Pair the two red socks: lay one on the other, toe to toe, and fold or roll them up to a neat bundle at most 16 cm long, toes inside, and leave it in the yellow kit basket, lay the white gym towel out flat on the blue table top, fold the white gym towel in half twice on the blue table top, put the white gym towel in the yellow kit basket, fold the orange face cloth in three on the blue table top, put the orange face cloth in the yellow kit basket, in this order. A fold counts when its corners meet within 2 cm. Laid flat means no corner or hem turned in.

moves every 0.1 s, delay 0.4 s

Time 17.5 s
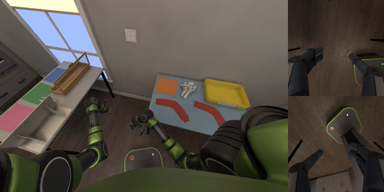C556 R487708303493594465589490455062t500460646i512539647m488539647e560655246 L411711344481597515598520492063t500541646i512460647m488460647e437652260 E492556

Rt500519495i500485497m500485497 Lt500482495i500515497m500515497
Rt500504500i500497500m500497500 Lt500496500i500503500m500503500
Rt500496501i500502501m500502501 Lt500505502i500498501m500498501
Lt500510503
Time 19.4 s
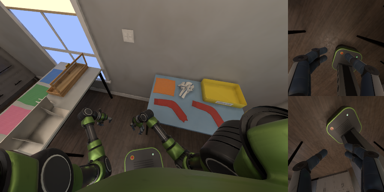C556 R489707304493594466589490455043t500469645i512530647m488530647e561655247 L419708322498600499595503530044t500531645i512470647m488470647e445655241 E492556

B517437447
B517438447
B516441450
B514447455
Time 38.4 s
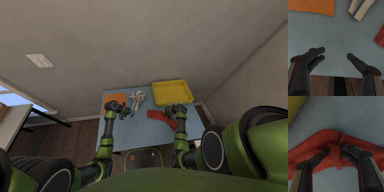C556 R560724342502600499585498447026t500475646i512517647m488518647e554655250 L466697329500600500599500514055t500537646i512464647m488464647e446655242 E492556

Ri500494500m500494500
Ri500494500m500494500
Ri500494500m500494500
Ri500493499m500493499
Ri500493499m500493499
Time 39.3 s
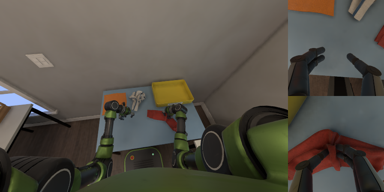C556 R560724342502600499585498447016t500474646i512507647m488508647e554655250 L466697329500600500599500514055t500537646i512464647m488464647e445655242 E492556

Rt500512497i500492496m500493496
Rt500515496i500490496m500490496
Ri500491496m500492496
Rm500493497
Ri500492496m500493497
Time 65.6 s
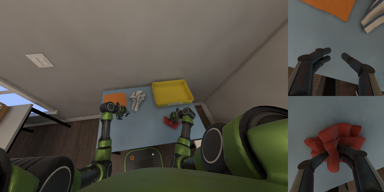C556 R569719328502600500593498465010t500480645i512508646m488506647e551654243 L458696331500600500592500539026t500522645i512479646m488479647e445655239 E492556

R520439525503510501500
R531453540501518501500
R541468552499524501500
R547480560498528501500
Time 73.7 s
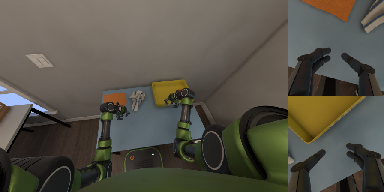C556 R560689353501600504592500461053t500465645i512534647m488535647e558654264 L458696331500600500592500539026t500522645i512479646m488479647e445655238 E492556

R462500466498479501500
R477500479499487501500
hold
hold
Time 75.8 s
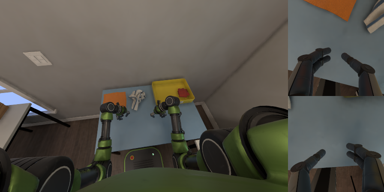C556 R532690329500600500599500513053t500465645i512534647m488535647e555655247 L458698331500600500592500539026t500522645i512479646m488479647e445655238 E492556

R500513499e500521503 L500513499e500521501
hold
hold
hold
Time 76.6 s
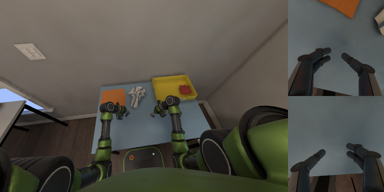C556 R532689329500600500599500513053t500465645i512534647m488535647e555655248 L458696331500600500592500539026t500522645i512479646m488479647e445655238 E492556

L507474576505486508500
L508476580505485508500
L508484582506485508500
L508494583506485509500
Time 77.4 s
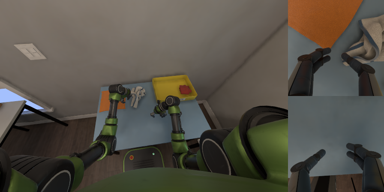C556 R532689329500600500599500513053t500465645i512534647m488535647e555655247 L462686374484599506578509562026t500522645i512479646m488479647e449647275 E492556

L503508530504495503500
hold
hold
hold
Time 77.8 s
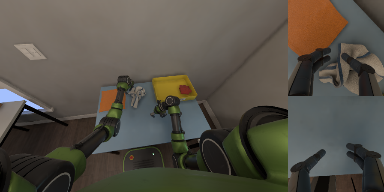C556 R532689328500600500599500513053t500465645i512534647m488535647e555655247 L464690398474596507566512574026t500522645i512479646m488479647e454635295 E492556

L499500499500500500500
L499500499
hold
hold
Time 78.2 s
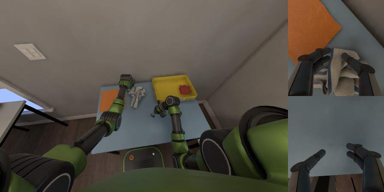C556 R532689328500600500599500513053t500465645i512534647m488535647e555655247 L465691401473596509564511576026t500522645i512479646m488479647e455632298 E492556

L503509500499499496500t500502500i500498500m500498500
L506520501497498492500
L506528502497499492500
L504529501
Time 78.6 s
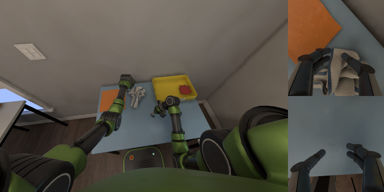C556 R532689328500600500599500513053t500465645i512534647m488535647e555655247 L464691401473596508564511576026t500522645i512479646m488479647e455632298 E492556

L502529499
L501526499
L500518498
hold
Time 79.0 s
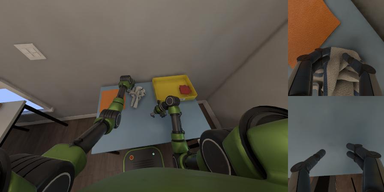C556 R532689328500600500599500513053t500465645i512534647m488535647e555655247 L466698402480598505564509576029t500524646i512477647m488477647e454630300 E492556

hold
hold
Lt500502501
hold
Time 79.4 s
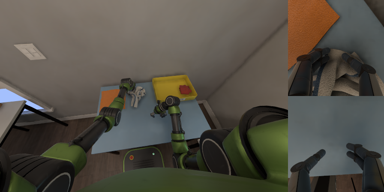C556 R532689328500600500599500513053t500465645i512534647m488535647e555655247 L467705403481598505564508576029t500523645i512477647m488477647e454628303 E492556

L499504498t500497501i500505500m500505500
L500504499
L501504499t500496500i500505500
L501504499t500495500i500505500m500506500
L501504499i500505500m500506500
L501504499t500496500i500505500m500501499
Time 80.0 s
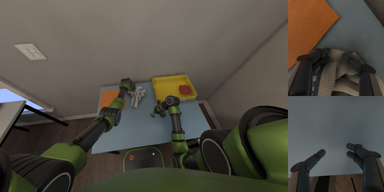C556 R532689329500600500599500513053t500465645i512534647m488535647e555655248 L467705403481598506564508576028t500522645i512478647m488476647e454628303 E492556

L501504500t500496500i500505500
L501504500t500495500i500505500m500502499
L502503501i500505500m500501500
Lt500496500i500505500m500501500
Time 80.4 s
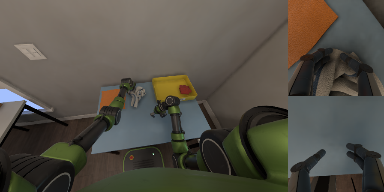C556 R532689329500600500599500513053t500465645i512534647m488535647e555655248 L467705404481598505564508576019t500518645i512484647m488478647e455627305 E492556

L501502500t500496500i500505500m500501500
L501502500t500496501i500505500m500501500
Lt500496500i500506500
L501501499t500495500i500506500m500501500
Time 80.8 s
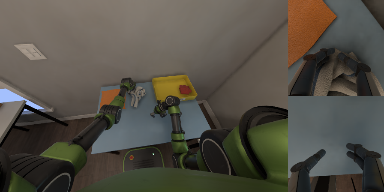C556 R532689329500600500599500513053t500465645i512534647m488535647e555655248 L468705404481598505564509576013t500513645i512490647m488475647e455625306 E492556

L500501498t500494500
hold
Lt500494499i500503499
Lt500495497i500507497m500506499
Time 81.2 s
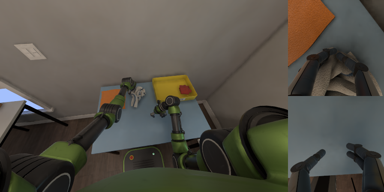C556 R532689329500600500599500513053t500465645i512534647m488535647e555655247 L468705405481598505564509576008t500509646i512495647m488473647e455624307 E492556

Lt500490495i500510496m500510498
Lt500487493i500513494m500513497
hold
hold
L500499498
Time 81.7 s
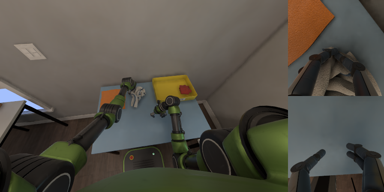C556 R532689328500600500599500513053t500465645i512534647m488535647e555655247 L469705405481598505564509576002t500505646i512497648m488474647e456624307 E492556

L500491496t500490495
L501481494
L501469492t500490495
L501461490
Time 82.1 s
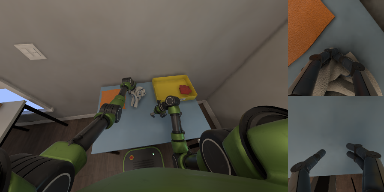C556 R532689328500600500599500513053t500465645i512534647m488535647e555655247 L469706405481598505564509576000t500501644i512498648m488481645e456624307 E492556

L500459489
L500462490m500504499
L500474494
L500487497
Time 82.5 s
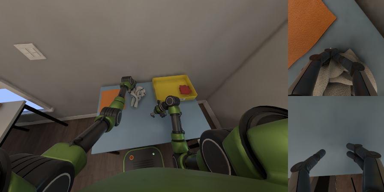C556 R532689328500600500599500513053t500465645i512534647m488535647e555655247 L469697403481598506565508576000t500501644i512498648m488482645e455629301 E492556

hold
L500498499
hold
hold
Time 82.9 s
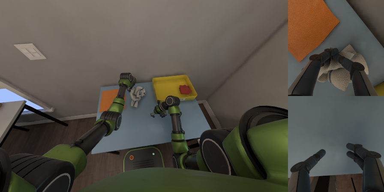C556 R532689328500600500599500513053t500465645i512534647m488535647e555655247 L469688401481598506565508576000t500500644i512498648m488482645e455632298 E492556

hold
R500499499
R500495499e500495502 L499495499e500493502
R500487499e500487502 L499486499e500485502
R499477499e500479502 L500476499e500477502
R499470499e500475503 L500469499e500473502
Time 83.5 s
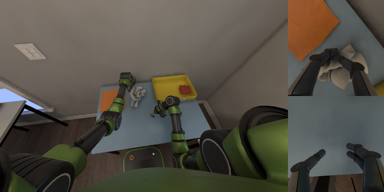C556 R532689328500600500599500513053t500465645i512534647m488535647e555655247 L469687400481598505564509576000t500500644i512498648m488482645e455632298 E492556

R500467499e500474504 L500468498e500472502
R500470499e500474503 L500470499e500472502
R500473499e500474502 L499474499e500473502
R500480499e500474500 L499479499e500473502
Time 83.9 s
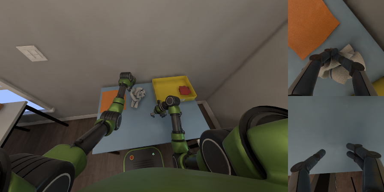C556 R532688328500600500599500513053t500465645i512534647m488535647e555655247 L469686400481598505564509576000t500500644i512498648m488482645e455632298 E492556

R500488499e500482500 Le500481501
hold
hold
L500498499
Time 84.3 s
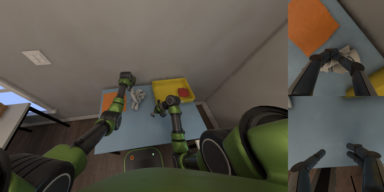C556 R532687328500600500599500513053t500465645i512534647m488535647e555656247 L469686400481598505564509576000t500500644i512498648m488482645e455633298 E492556

hold
hold
hold
L504485494502502500500
L508469489505504501500
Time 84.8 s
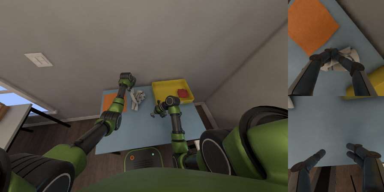C556 R532689328500600500599500513053t500465645i512534647m488535647e555655247 L469687400481598505564509576000t500500644i512498648m488482645e455632298 E492556

L514449482508507502500
L518435477511509503500
L521425474512511503500
L522421473512512503500
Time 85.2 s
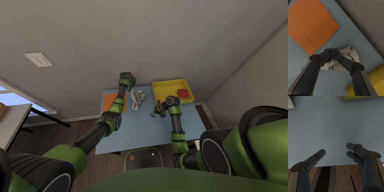C556 R532689328500600500599500513053t500465645i512534647m488535647e555655247 L470683399481598508566507575000t500500644i512498648m488483645e455634296 E492556

L522420473512512503500
L522420473512512503500
L522421473512512504500
L521420473513512504500
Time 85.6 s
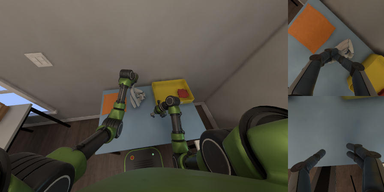C556 R532689328500600500599500513053t500465645i512534647m488535647e555655247 L476663393479595522573500568000t500501644i512498648m488483645e456638290 E492556

L521420473513512504500
L522420473513512503500
L522420473512512503500
L522420473512512503500
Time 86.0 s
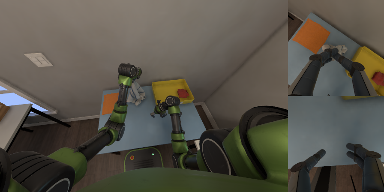C556 R532689328500600500599500513053t500465645i512534647m488535647e555655247 L483636384480590539582494556000t500501644i512498648m488483645e460639287 E492556

L521421473512512503500
L520424474512511503500
L517436478511509503500
L513450483508507502500
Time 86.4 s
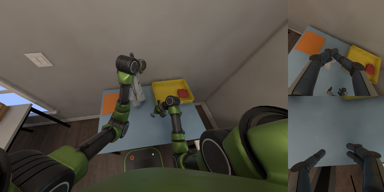C556 R532689329500600500599500513053t500465645i512534647m488535647e555655247 L492605375484581557591489541000t500500644i512498648m488483645e467634292 E492556

L507470489505505501500
L503485494
hold
hold
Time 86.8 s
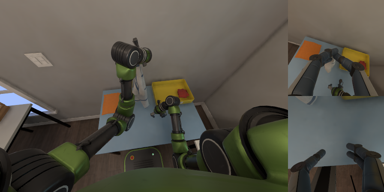C556 R532689329500600500599500513053t500465645i512534647m488535647e555655247 L498582367489572568595487529000t500500644i512498648m488483645e475625299 E492556

hold
hold
hold
L499499498
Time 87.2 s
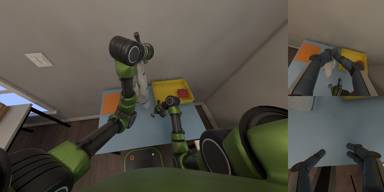C556 R532689329500600500599500513053t500465645i512534647m488535647e555655247 L499578366491571570596487526000t500500644i512498648m488483645e476623300 E492556

hold
L498498498
hold
hold
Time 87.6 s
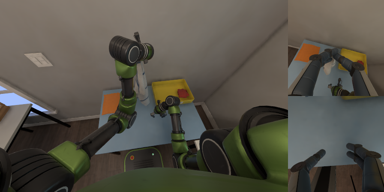C556 R532689329500600500599500513053t500465645i512534647m488535647e555655247 L499578366491571570596487526000t500500644i512498648m488483645e476623300 E492556

L499499498
hold
hold
hold
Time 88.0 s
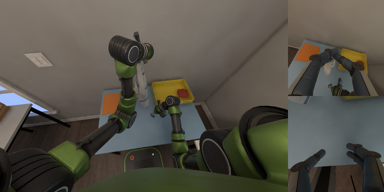C556 R532689328500600500599500513053t500465645i512534647m488535647e555655247 L499578366491571570596487526000t500500644i512498648m488483645e476623301 E492556

hold
hold
hold
B494498500
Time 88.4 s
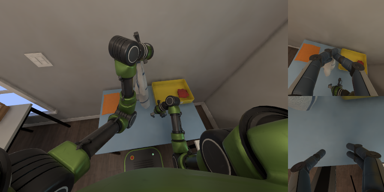C556 R532689328500600500599500513053t500465645i512534647m488535647e555655247 L499578366491571570596487526000t500500644i512498648m488483645e476623301 E492556

B481495501
B466492502
B454489502
B446486502
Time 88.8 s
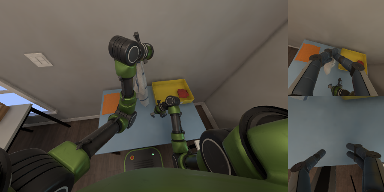C556 R532689328500600500599500513053t500465645i512534647m488535647e555655247 L499578366491571570596487526000t500500644i512498648m488483645e476623300 E492556

B445486502
B450487502
R498501504 B460490501
B473493501
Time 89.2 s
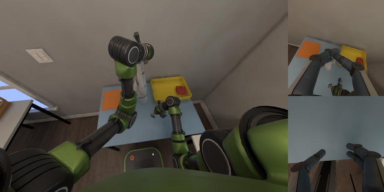C556 R532689327500600500599500513053t500465645i512534647m488535647e555655247 L499578365491571570596487526000t500500644i512498648m488483645e477623301 E492556

B489497501
hold
hold
hold
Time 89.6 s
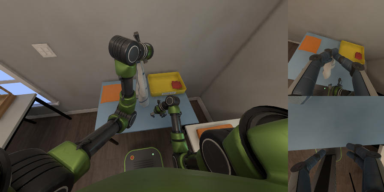C556 R531689330500600501599500513053t500465645i512534647m488535647e553655251 L499578367490570570596487526000t500500644i512498648m488483645e475623305 E492556

hold
hold
R500499496500500500500
hold
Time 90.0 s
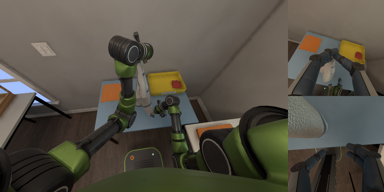C556 R532689328500600500599500513053t500465645i512534647m488535647e555655246 L499579366491571570596487526000t500500644i512498648m488483645e477623300 E492556

R499500501
hold
hold
L500499497
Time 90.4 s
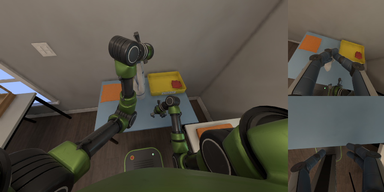C556 R531689329500600500599500513053t500465645i512534647m488535647e555655248 L499578366491571570596487526000t500500644i512498648m488483645e476623301 E492556

hold
L499499498
hold
R498500504t500505500i500495500m500495500 L494503496501500500500
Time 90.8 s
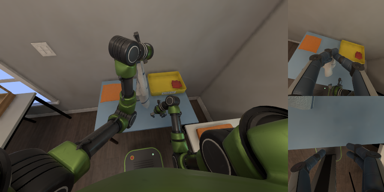C556 R532689328500600500599500513053t500465645i512534647m488535647e555655247 L499578366491571570596487526000t500500644i512498648m488483645e476623300 E492556

R496502511 L485510489504501501500
R494503518t500505500i500495500m500495500 L473521482505501501500
R493503521t500505500i500495500m500495500 L460534479504501501500
R492503520t500502500i500498500m500498500 L450543480499500500500
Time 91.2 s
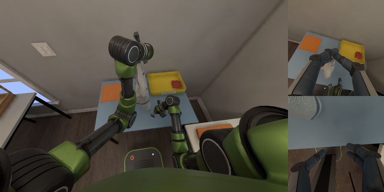C556 R532689329500600500599500513051t500465645i512533647m488534647e555655248 L499578366491571570596487526000t500500644i512498648m488483645e476624300 E492556

R493502517t500506499i500495499m500495499 L445549484493500499500
R495502514t500501500i500499500m500499500 L444551488487500499500
R496502511t500506499i500495499m500495499 L445552491485500498500
R497502510t500499500i500500501m500500501 L446553492485500498500
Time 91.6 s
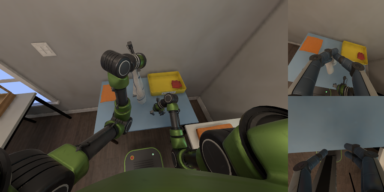C556 R530690336500600500599500513039t500471645i512528647m488528647e554655254 L487588360491568573596487524000t500500644i512498648m488483645e466635291 E492556

R497501510 L446553492485500498500
R497501510t500498501 L445552492486500498500
R496501510i500501500 L444551492488500499500
R497501510 L444551492491500499500
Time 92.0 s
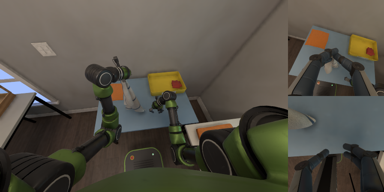C556 R529691340500600500599500513033t500475645i512525646m488525646e554655258 L471604357492577563596489526000t500500644i512498648m488483645e455642285 E492556

R497501509 L444551492494500500500
R497501510 L443551491496500500500
R497501510 L443550491496499500500
R497502510 L443550491496499500500
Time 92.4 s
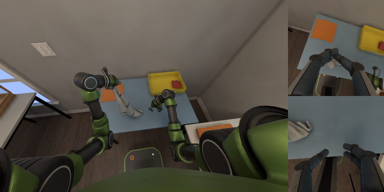C556 R527692344500600500599500513036t500473646i512526647m488526647e554654263 L449625355494587550596491527000t500500644i512498648m488483645e441648272 E492556

R497502511 L443549491496500500500
R497502512 L442549491495499499500
R496502513 L441547492492496498500
R496502514 L440546492488492496500
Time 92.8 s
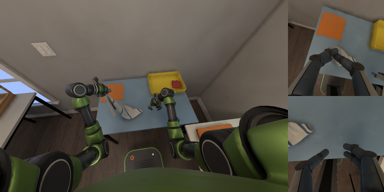C556 R526693348500600500599500514036t500473646i512526647m488526647e553654266 L430643352495589545596492528000t500500644i512498648m488483645e437652261 E492556

R495502516 L439543493484490495500
R496502516 L444539493483489495500
R496502514 L452531494485490496500
R497501509 L466522495489493498500
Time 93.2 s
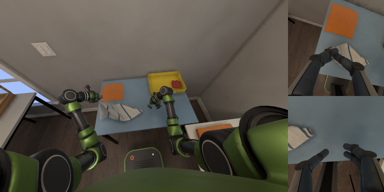C556 R525693353500600500599500513036t500473646i512526647m488526647e553653271 L409660350496593537594492532000t500500644i512498648m488483645e433652259 E492556

R499500505 L482511496494496499500
L494504497
hold
hold
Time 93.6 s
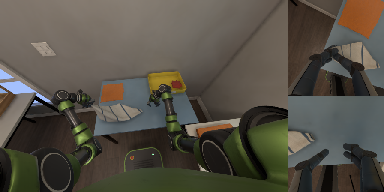C556 R524694358500600500599500513036t500473646i512526647m488526647e552652275 L392672347498598519590493544000t500500644i512498648m488483645e426649264 E492556

hold
hold
hold
hold
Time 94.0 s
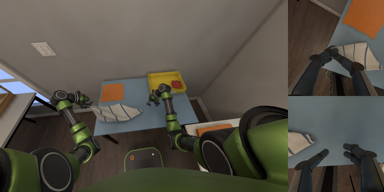C556 R524694358500600500599500513036t500473646i512526647m488526647e552652276 L390673347498598517589494545000t500500644i512498648m488483645e425648265 E492556

L502498500
hold
hold
hold
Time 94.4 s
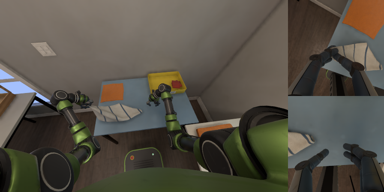C556 R524694358500600500599500513036t500473646i512526647m488526647e552652276 L390674347498598517589494545000t500500644i512498648m488483645e425648265 E492556

R489506499500502500500t500497500i500503500m500502500
R476513499500503500500t500496500i500504500m500503500
R460522499501504499500
R448528499501505499500
R441532499501506499500
